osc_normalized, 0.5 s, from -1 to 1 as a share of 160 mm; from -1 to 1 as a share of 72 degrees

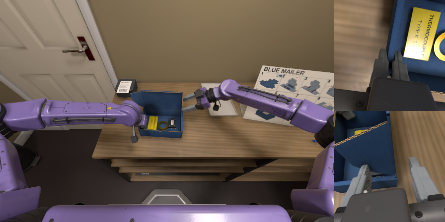R 552 -95 131, 11 81 -57, 99 -6 10, 60. L 470 137 63, 34 -2 -94, -7 -100 0, 9. Base. Head 0 52. Camera 124 -1 622, 62 0 -79, 0 -100 0

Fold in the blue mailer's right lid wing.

[0.050, 0.225, 0.007, -0.001, 0.024, 0.002, 0.53, 0.000, 0.000, 0.000, 0.000, 0.000, 0.000, 1.00, 0.000, 0.000, 0.000, 0.000, 0.000]
